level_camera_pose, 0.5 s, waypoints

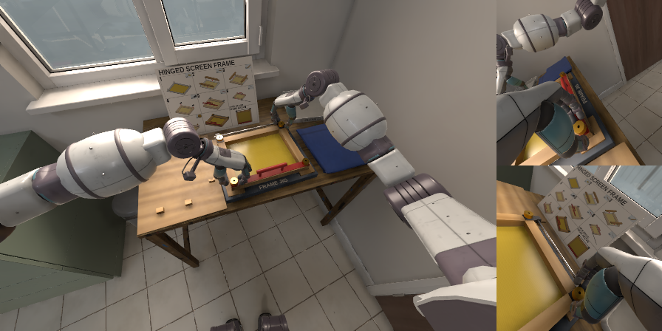R 154 560 657, 2 100 0, -75 1 66, 35, tips 21 31 153, 34 85 155, 9 86 154. L -54 562 349, 0 100 -1, -96 0 -27, 35, tips 22 -31 153, 33 -86 154, 9 -86 155. Base. Head -8 54. Camera 641, 0 80 59, 100 0 0
R538640414502600500425501566035t500500500i500500500m500500500 L487641337500600499404500473035t500500500i500500500m500500500 B500500500 E500500

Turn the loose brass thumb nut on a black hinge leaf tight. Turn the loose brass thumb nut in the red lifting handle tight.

R539640415501600500401501483034t500501500i500499500m500499500 L487640337501600500456501410034i500502500m500502500
